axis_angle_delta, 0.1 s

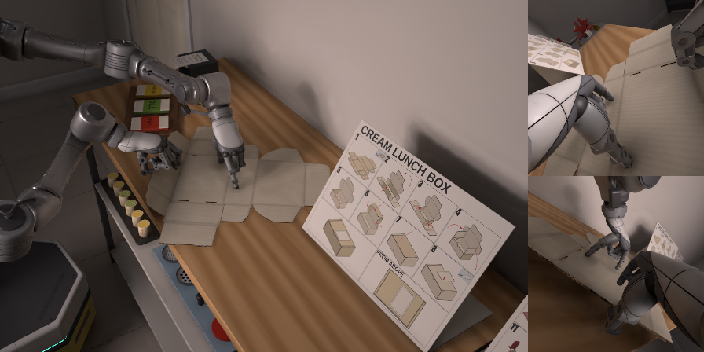R 657 -34 46, 32 2 -95, 95 7 32, 29, tips 15 19 122, 17 80 123, 7 47 80, -11 44 71. L 811 18 14, 1 -1 -100, -52 85 -1, 75, tips 9 12 132, 16 -111 134, 6 -47 81, -11 -43 72. Base. Camera 1030 -1174 920, -8 79 -60, 99 10 0

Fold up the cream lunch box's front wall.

right position: 1.6 0.0 1.2; rotation: 0.11 -0.99 0.00 5.4; gripper: 2.7; thumb: 0.0 0.2 0.1; index: 0.0 0.0 0.0; middle: 0.0 0.0 0.0; ring: 0.0 0.0 0.0
left position: -0.2 0.2 -1.6; rotation: 0.24 0.96 0.14 0.8; gripper: 6.0; thumb: 0.1 -0.6 0.1; index: 0.2 1.3 0.3; middle: 0.0 0.0 0.0; ring: 0.0 0.0 0.0
base: 0.0 0.0 0.0
